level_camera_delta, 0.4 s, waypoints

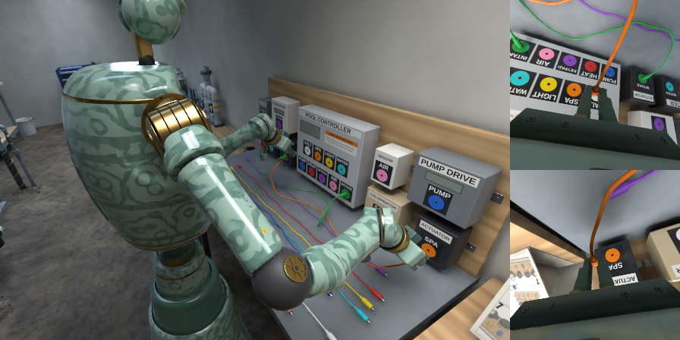R 388 553 495, 67 72 19, -27 1 96, 12. L 121 464 977, 57 71 41, -57 -2 82, 13. Base. Camera 655, -3 48 88, 100 6 0

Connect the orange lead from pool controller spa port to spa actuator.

R533518515501477500488 L548507510498512499487 B500500500
